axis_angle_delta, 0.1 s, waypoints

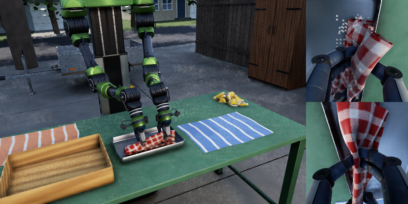R 692 -61 65, -6 10 -99, -100 4 6, 0, tips 0 -7 144, 12 8 146, -12 8 146. L 702 55 68, -5 0 -100, 100 -1 -5, 0, tips 0 6 143, 12 -7 145, -12 -9 146. Base. Camera 1601 -354 673, -86 34 -39, 39 92 -5

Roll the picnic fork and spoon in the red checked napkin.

right position: -2.2 -0.1 -0.5; rotation: -0.03 -1.00 0.00 1.3; gripper: 0.1; thumb: 0.0 0.3 -0.1; index: 0.0 -0.2 -0.1; middle: 0.0 -0.2 -0.1
left position: -2.2 -0.1 -0.5; rotation: -0.01 -0.92 0.39 1.8; gripper: 0.0; thumb: 0.0 -0.3 -0.1; index: 0.0 0.3 -0.1; middle: 0.0 0.3 -0.2
base: 0.0 0.0 0.0
